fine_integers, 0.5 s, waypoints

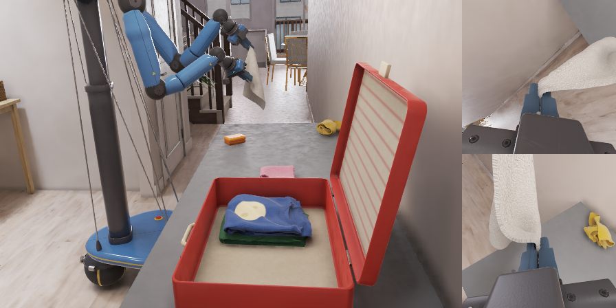R 593 -53 263, 74 35 -57, 60 -72 34, 7. L 628 46 398, 68 23 -69, -67 -20 -72, 6. Base. Camera 109 -2039 574, 18 93 -32, 98 -20 -4
59313,-5342,26264,-25252,-11643,-14465,665,62751,4597,39832,-19475,14366,-5922,584,0,0,0

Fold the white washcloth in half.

61096,-6997,27029,-25623,-15637,-12539,44,63341,6798,37290,-19483,15807,-5739,0,1,-4,2
